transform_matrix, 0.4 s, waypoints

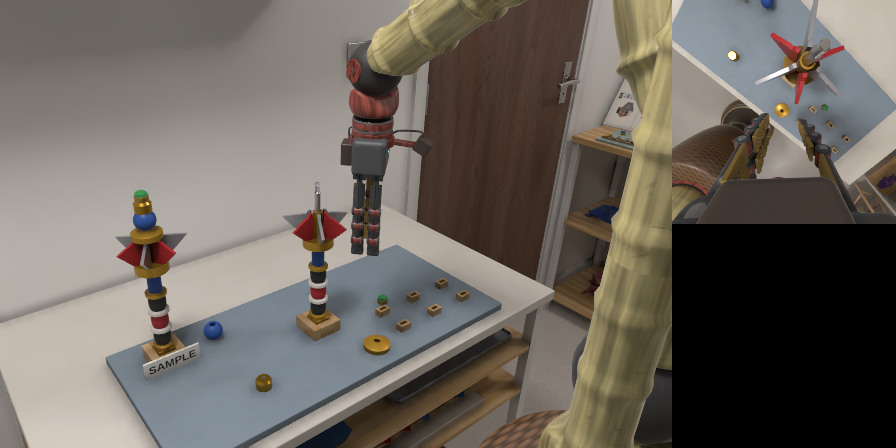R 511 -13 1022, 1 1 -100, 72 -69 0, 47. Base. Camera -172 520 1471, 74 -51 -44, -56 -83 1
matrix: 0.689 0.724 0.007 0.511 0.724 -0.690 0.006 -0.013 0.009 0.001 -1.000 1.022; gripper: 0.047
base: 0.000 0.000 0.000

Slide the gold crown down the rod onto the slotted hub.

matrix: 0.664 0.747 0.004 0.486 0.747 -0.664 0.002 -0.026 0.005 0.002 -1.000 0.857; gripper: 0.063
